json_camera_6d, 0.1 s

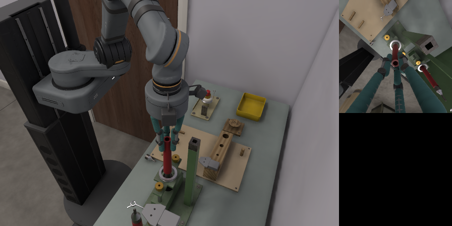R -6 87 692, 0 73 68, 90 30 -32, 21. Base. Camera 805, 0 -73 -68
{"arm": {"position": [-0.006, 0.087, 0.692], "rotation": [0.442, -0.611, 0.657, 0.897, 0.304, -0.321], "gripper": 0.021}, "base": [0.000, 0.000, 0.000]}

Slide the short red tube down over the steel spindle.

{"arm": {"position": [-0.006, 0.102, 0.707], "rotation": [0.440, -0.609, 0.660, 0.898, 0.305, -0.318], "gripper": 0.011}, "base": [0.000, 0.000, 0.000]}
